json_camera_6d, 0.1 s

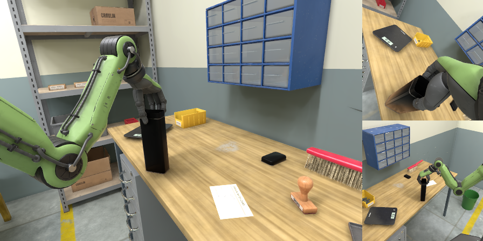R -95 -12 658, 16 96 24, 39 -28 88, 38, tips 16 17 125, 21 70 125, 4 70 126, -13 71 122. Camera 352, -7 -96 -28
{"arm": {"position": [-0.095, -0.012, 0.658], "rotation": [-0.908, 0.046, 0.416, 0.388, -0.279, 0.878], "gripper": 0.038, "thumb": [0.016, 0.017, 0.125], "index": [0.021, 0.070, 0.125], "middle": [0.004, 0.070, 0.126], "ring": [-0.013, 0.071, 0.122]}}

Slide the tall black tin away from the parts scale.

{"arm": {"position": [-0.095, -0.013, 0.659], "rotation": [-0.908, 0.046, 0.416, 0.388, -0.279, 0.878], "gripper": 0.041, "thumb": [0.016, 0.015, 0.125], "index": [0.021, 0.072, 0.125], "middle": [0.004, 0.073, 0.126], "ring": [-0.013, 0.074, 0.122]}}
